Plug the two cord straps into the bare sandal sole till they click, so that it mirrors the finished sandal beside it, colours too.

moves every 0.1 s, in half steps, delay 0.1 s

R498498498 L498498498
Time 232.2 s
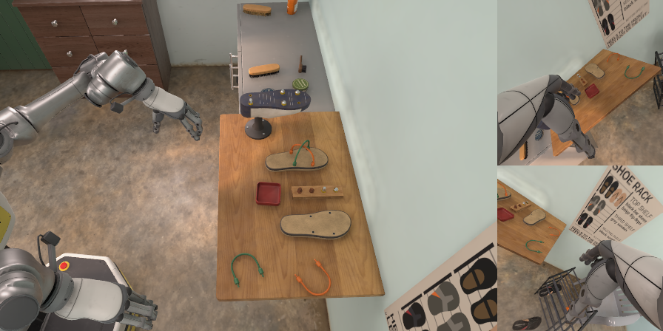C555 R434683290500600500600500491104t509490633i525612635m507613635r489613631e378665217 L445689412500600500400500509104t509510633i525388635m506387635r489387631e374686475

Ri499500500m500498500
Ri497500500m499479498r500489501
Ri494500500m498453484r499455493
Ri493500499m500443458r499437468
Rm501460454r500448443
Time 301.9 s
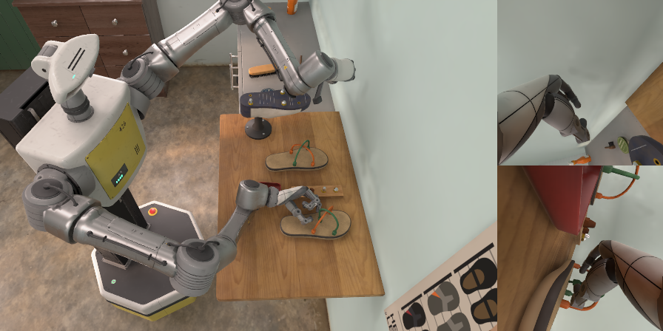C555 R552753378572535441566492575013t516530622i518571623m507547580r489544571e465698317 L568691474493572569401504487013t516470622i518428624m507453580r489457571e489643505

R518496482495504507500
R515496487495502507500
R507496491
R501498494500502502500
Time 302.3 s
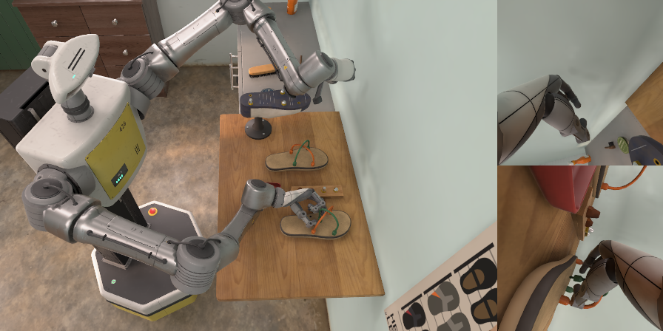C555 R556752375569537438567498574013t516530622i518571623m507547580r489544571e466696317 L568691474493572569401504487013t516470622i518428624m507453580r489457571e489643505

hold
R498498498
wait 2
Rt500503500i500497500
Rt501505500i501496500
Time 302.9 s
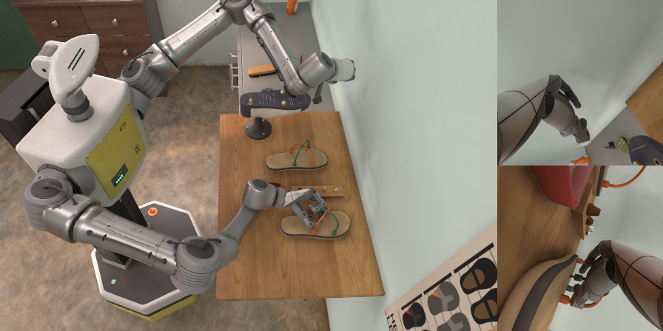C555 R556752374568537437568499573013t516530622i518571623m507547580r489544571e466696317 L568691474493572569401504487013t516470622i518428624m507453580r489457571e489643505

Rt501505500i501496500
Rt501505500i501495500
Rt501505500i500496500
Rt501505500i500496500
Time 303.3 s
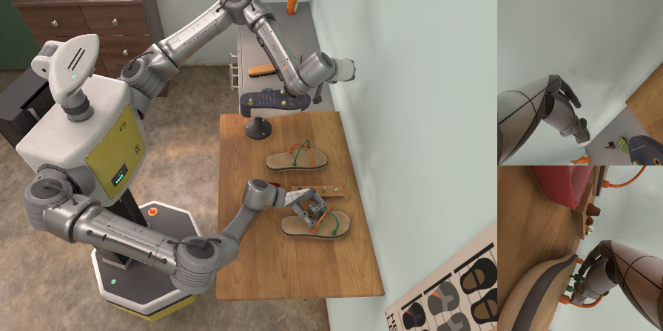C555 R556752374568537437568498573003t517537622i519565624m507547580r489544571e466696317 L568691474493572569401504487013t516470622i518428624m507453580r489457571e489643505

Rt500502500i500498500
Rt501509497i502490496m500500499r500500499
Rt502519492i504481490m500500497r500500497
Rt503526487i505475484m500500496
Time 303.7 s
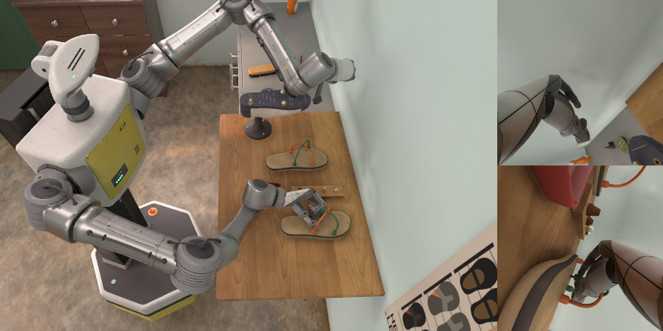C555 R556752374568537437568498573000t518539622i519563624m507547579r489544570e466696317 L568691474493572569401504487013t516470622i518428624m507453580r489457571e489643505

Rt503526488i505476485r500500497
Rt503525489m500500497r500500497
Rt503524489m500500497r500500497
Rt503524489m500500497r500500497
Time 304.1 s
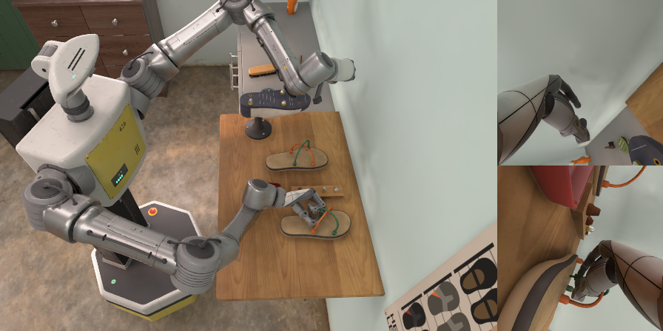C555 R556752374568537437568498573000t518540621i519563623m507547575r489544566e466696317 L568691474493572569401504487013t516470622i518428624m507453580r489457571e489643505

Rt503524489m500500497r500501497
R496494500502500502500t502524489m500500497r500501497
R494490501504500504500t502524489m500500497r500501497
R492486503509498507500t502524489m500501497r500501498
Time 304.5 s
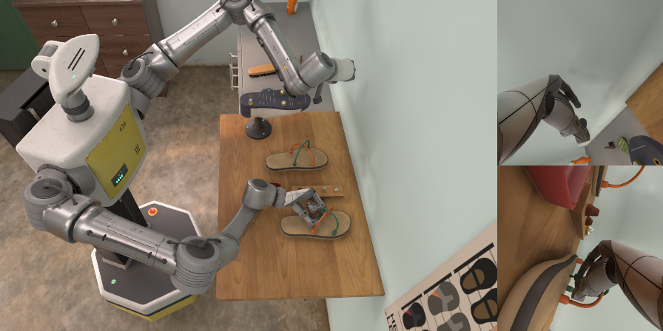C555 R556752375568539438568498573000t518540621i519563623m507547571r489545562e466696317 L568691474493572569401504487013t516470622i518428624m507453580r489457571e489643505

R492486503511498509500t502524489r500501499
R488488505511500509500t502524489m500501498r500502499
R485492507511500509500t502524489m500501499e500490496
R481496510513500511500t502524489e500492496
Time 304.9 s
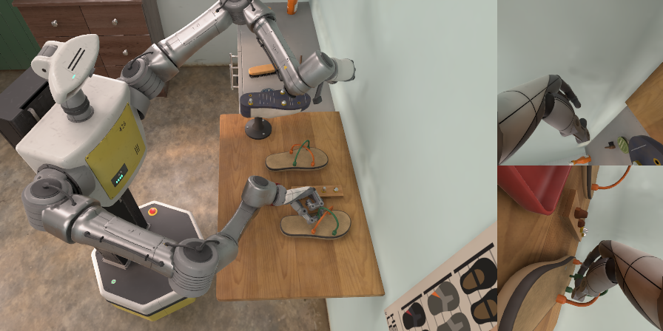C555 R554750376566547441568497573000t518540621i519563623m507548568r489546560e465694315 L568691474493572569401504487013t516470622i518428624m507453580r489457571e489643505

R481498510515500511500t502524489e497496492
R481498510513500511500t502524489e497498492
R485496507511500509500t502524489e500498496
R488498505507500505500t502524489e500496498
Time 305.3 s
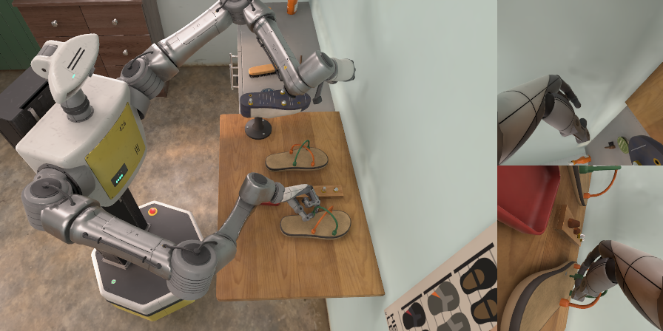C555 R550751378562557446568496573000t518540621i520563623m507549568r489547560e464692313 L568691474493572569401504487013t516470622i518428624m507453580r489457571e489643505

R492498503504500504500t502524489e500498500
Rt502524489e500506502
Rt502524489
Rt502524489
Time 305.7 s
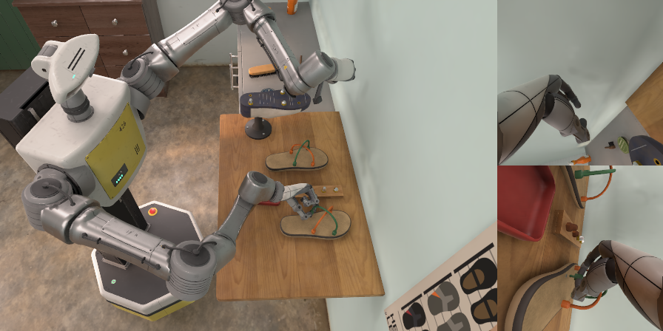C555 R549751379560560448568495573000t518540621i520563623m507549568r489547560e464691312 L568691474493572569401504487013t516470622i518428624m507453580r489457571e489643505

Rt502524489
Rt502524489
R498500498499500494500t502524489
R496502496499500488500t502524489
R494506497497500488500t502524489
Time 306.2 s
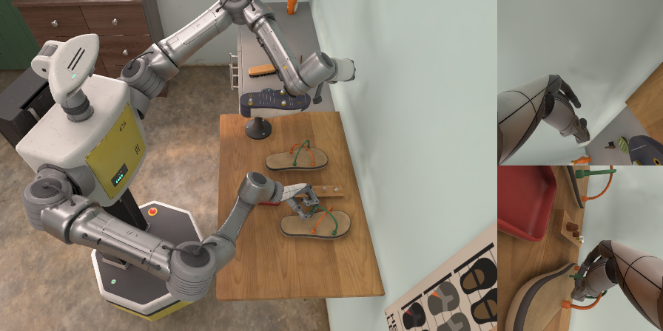C555 R550751379562559448568494573000t518540621i520563623m507549568r489547560e464692312 L568691474493572569401504487013t516470622i518428624m507453580r489457571e489643505

R496504496497500492500t502524489
R496504498t502524489
R498506498t502524489
R498506500t502524489
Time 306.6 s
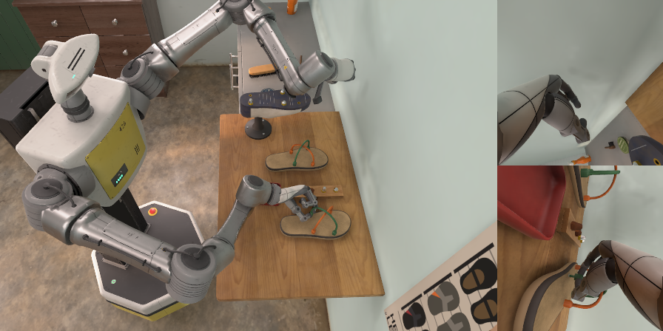C555 R549752379564555447568492573000t518540621i520563623m507549568r489547560e464695312 L568691474493572569401504487013t516470622i518428624m507453580r489457571e489643505

R498506500t502524489
R496504498t502524489
Rt502524489
R498502498t502524489
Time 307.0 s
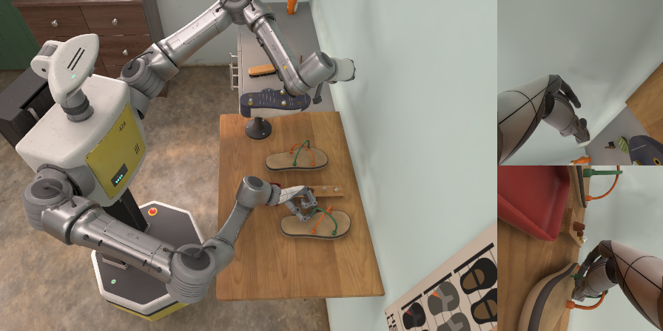C555 R549753379564555447568491573000t518540621i519563623m507549568r489547560e464697312 L568691474494572569401504487013t516470622i518428624m507453580r489457571e489643505

Rt503524489
Rt503524489
Rt502524489
Rt502524489
Rt502524489
Rt502524489
R498504500498500502500t502524489
R498512500t502524489
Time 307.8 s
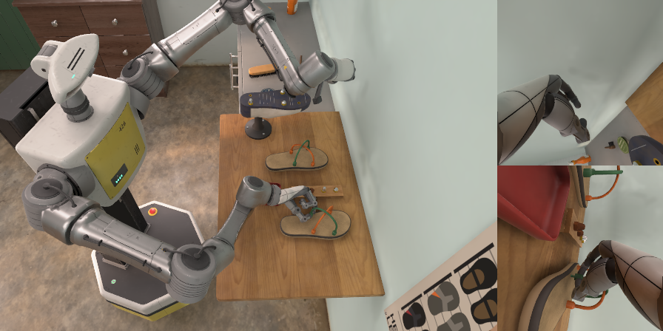C555 R549753379564555447568491573000t518540621i519563623m507549568r489547560e464697312 L568691474493572569401504487013t516470622i518428624m507453580r489457571e489643505

R496516498500500500500t502524489e503506508
R496518498t502524489e500508504
R498518498t503524490e501514506
R498520498t503524490
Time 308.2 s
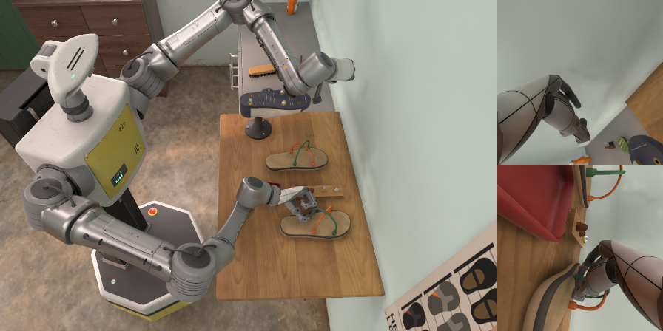C555 R549755379564555446568492573000t518540621i519563623m507549568r489547560e464697313 L568691474494572569401504487013t516470622i518428624m507453580r489457571e489643505

R498520498t503524490
Rt503524489
R496510498t503524490
R496504498t503524490
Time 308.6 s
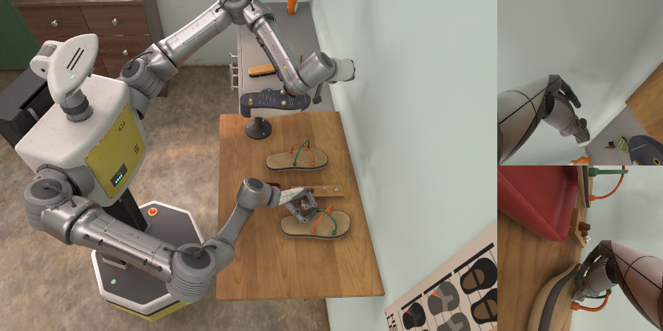C555 R549756379564555447568492573000t518540621i519563623m507549568r489547560e464698313 L568691474494572569401504487013t516470622i518428624m507453580r489457571e489643504

R496498500t503524490
R496494500t503524489
R496494498t502524489
R496494498t502524489
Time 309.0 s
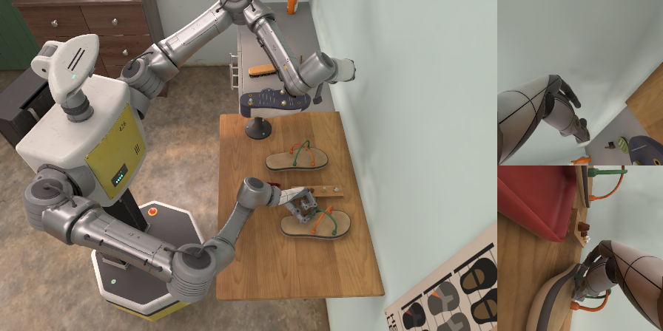C555 R549755379564555447568492573000t518540621i519563623m507549568r489547560e464697313 L568691474493572569401504487013t516470622i518428624m507453580r489457571e489643505

R496496500t502524489
R498500500t502524489
R498502500t502524489
Rt502524489
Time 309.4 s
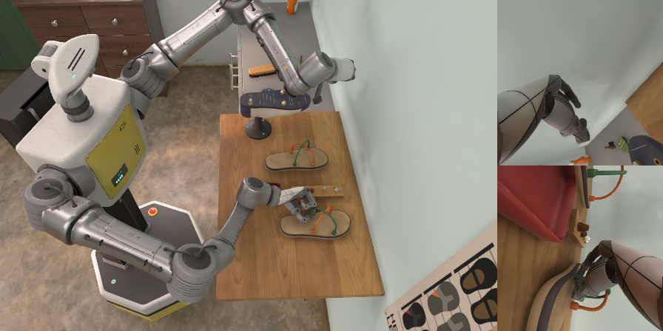C555 R549755379564555447568492573000t518540621i520563623m507549568r489547560e464697313 L568691474494572569401504487013t516470622i518428624m507453580r489457571e489643505

Rt502524489
R498500498t502524489
Rt502524489
Rt502524490
Rt502524490
Rt501512496i502487494
Rt500500499i500499500
Rt500499500i500501500
hold
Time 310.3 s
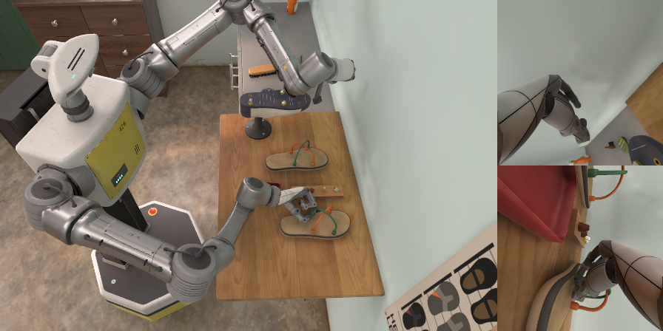C555 R549755379564555447568492573001t518540621i520564624m507549568r489547560e464698313 L568691474493572569401504487013t516470622i518428624m507453580r489457571e489643505

Rt500500499
Rt500499500i500500499
Rt499496500i499504499m500500501r500500501
Rt499492501i499507500m500499506r500498505
Ri499507500r500499505
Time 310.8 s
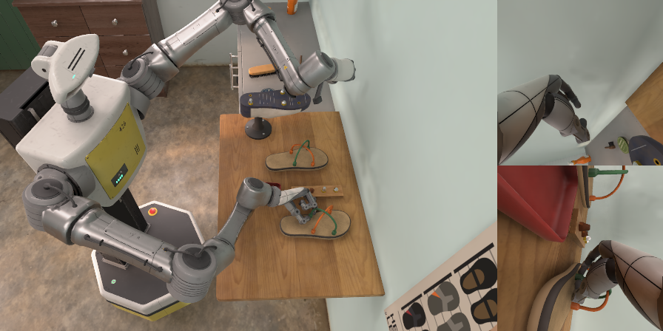C555 R549756379564555446568492573008t517534621i519569623m507548570r489546562e464698313 L568691474493572569401504487013t516470622i518428624m507453580r489457571e489643505

Ri499503500m500500506r500499506
Rm500500506r500499505
Ri500499500m500499506r500498505
R494488503502500502500
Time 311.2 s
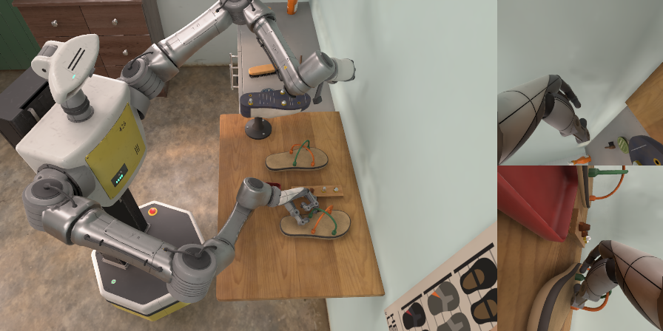C555 R549756379564555446568492573014t516530622i518572623m507548577r489545568e464698313 L568691474493572569401504487013t516470622i518428624m507453580r489457571e489643505

R487470507504500504500r500499502
R481454512507500505500
R479444514507500507500e504452496
R479436514509498511500
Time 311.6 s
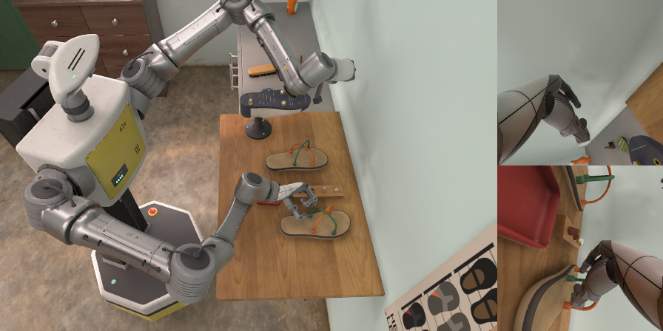C555 R547750381562559449568492573013t516530622i518572623m507547580r489543571e464695312 L568691474493572569401504487013t516470622i518428624m507453580r489457571e489643505

R477426516511498515500
R479418514516498519500
R483414510518498520500
R488426505518498518500e491438487
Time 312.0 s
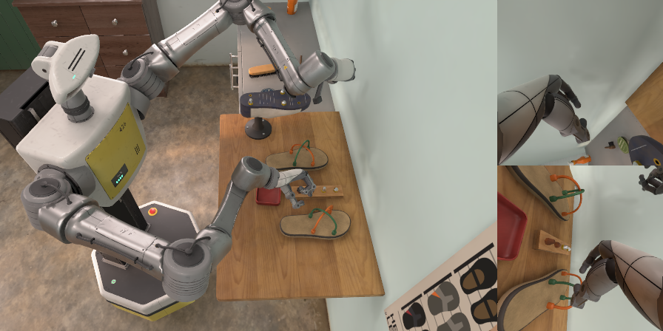C555 R543735384556570456568492573013t516530622i518572623m507547580r489543571e463682309 L568691474493572569401504487013t516470622i518428624m507453580r489457571e489643505

R492446505513500515500e493452493
R494468503509500509500
R496484500
hold
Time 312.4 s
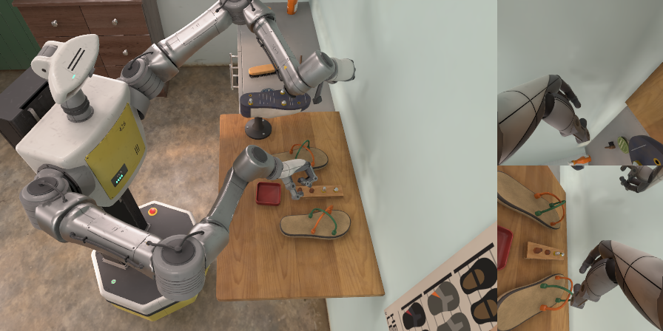C555 R541726386550578462568492573013t516530622i518572623m507547580r489543571e462672307 L568691474493572569401504487013t516470622i518428624m507453580r489457571e489643505

hold
R498498498
hold
hold
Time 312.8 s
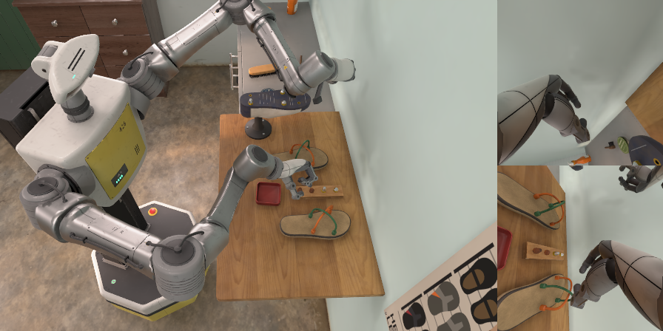C555 R541725385550578462568492573013t516530622i518572623m507547580r489543571e462672307 L568691474493572569401504487013t516470622i518428624m507453580r489457571e489643505

hold
hold
hold
hold
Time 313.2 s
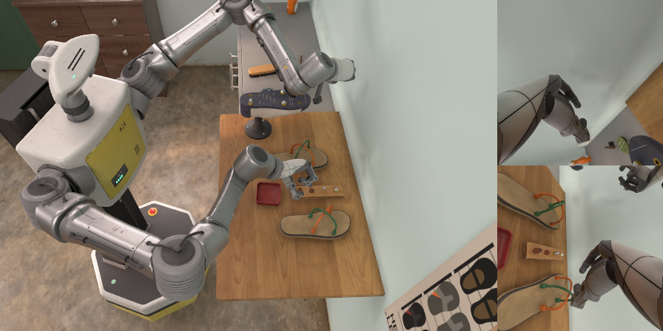C555 R541725385550578462568492573013t516530622i518572623m507547580r489543571e462672307 L568691474493572569401504487013t516470622i518428624m507453580r489457571e489643505

done
